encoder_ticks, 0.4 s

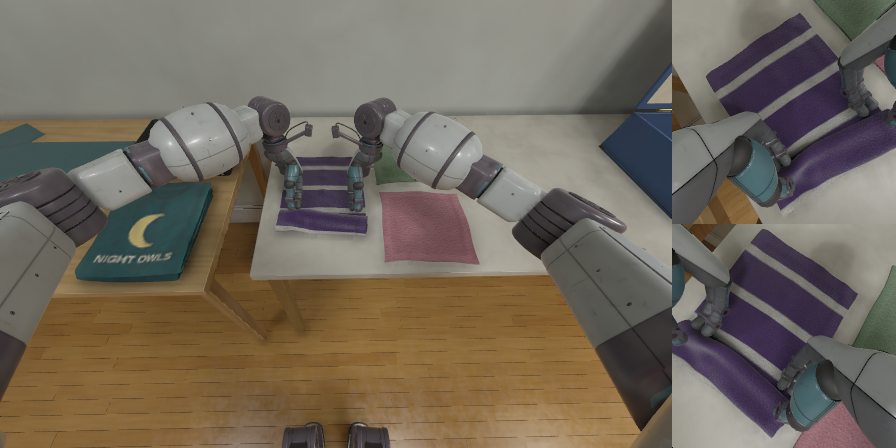R joints 82 28 -65 83 72 -99 48, 675 -60 47, -74 4 -67, 67 7 -74, 21, tips 21 37 153, 30 78 154, 6 79 154. L joints 89 36 -75 85 80 -92 45, 679 130 49, -73 -4 -68, -68 6 73, 20, tips 21 -38 153, 30 -78 154, 6 -78 154. Torso joints 473. Base. Head 0 54. Camera 192 0 624, 58 0 -81, 0 -100 0
2980,2363,1311,2995,2868,924,2592,21,21,37,153,30,78,154,6,79,154,3058,2457,1191,3013,2958,1004,2565,20,21,-38,153,30,-78,154,6,-78,154,473,0,0,2048,2048,2667

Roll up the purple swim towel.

2982,2368,1312,2996,2862,930,2585,23,21,37,153,30,80,154,6,80,154,3058,2461,1192,3012,2951,1011,2559,21,21,-37,153,30,-79,154,6,-79,154,473,0,0,2048,2048,2669
